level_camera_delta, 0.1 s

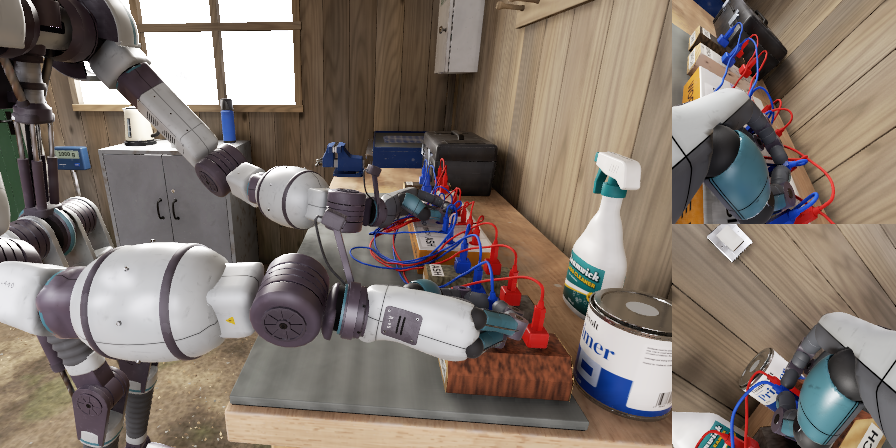R 197 263 433, 82 21 53, 54 0 -84, 0, tips 24 45 135, 27 70 136, 9 56 78. L 260 280 864, 95 21 -23, -23 0 -97, 0, tips 24 -48 134, 27 -71 138, 9 -56 78. Base. Camera 377, 0 33 94, 100 0 0

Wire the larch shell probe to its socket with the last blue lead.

R498504498500500501501t503520489i505477482m500499500 L493504497500500500500t504476485i504525483m500500501 B500500500
